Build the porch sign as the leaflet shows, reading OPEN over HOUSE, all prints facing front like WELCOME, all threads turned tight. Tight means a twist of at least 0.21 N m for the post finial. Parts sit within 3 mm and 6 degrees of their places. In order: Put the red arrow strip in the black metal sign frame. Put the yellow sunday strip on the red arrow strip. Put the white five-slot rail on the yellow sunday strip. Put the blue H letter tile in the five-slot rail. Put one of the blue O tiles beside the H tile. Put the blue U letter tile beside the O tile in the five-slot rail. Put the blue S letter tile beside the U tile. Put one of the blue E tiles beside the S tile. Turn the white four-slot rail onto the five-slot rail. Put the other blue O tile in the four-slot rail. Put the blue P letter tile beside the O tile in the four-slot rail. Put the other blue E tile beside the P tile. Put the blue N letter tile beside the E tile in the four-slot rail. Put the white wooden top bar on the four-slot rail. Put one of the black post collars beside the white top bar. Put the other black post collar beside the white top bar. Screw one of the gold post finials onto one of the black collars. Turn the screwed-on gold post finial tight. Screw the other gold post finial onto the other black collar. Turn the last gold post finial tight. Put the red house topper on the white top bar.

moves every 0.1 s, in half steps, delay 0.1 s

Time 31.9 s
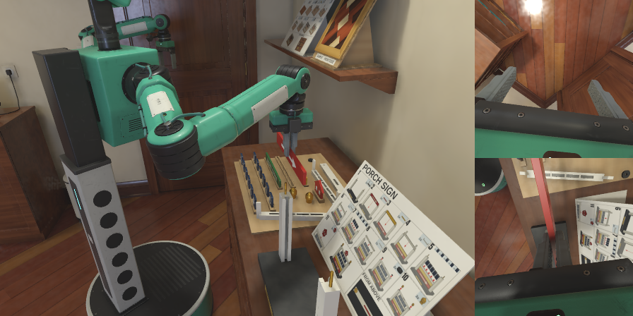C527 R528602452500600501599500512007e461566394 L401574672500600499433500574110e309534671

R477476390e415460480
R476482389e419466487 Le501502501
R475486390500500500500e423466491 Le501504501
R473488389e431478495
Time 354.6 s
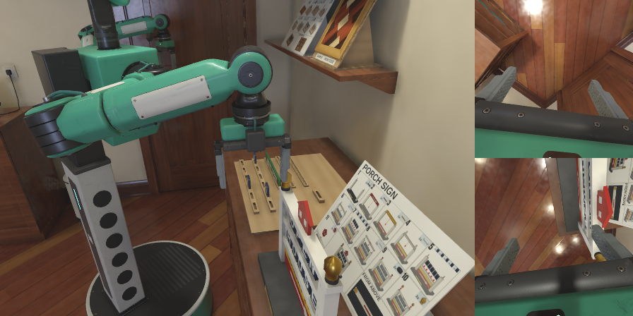C527 R499582384500600500599500512110e410550390 L401573672500600499433500574110e310533672

done
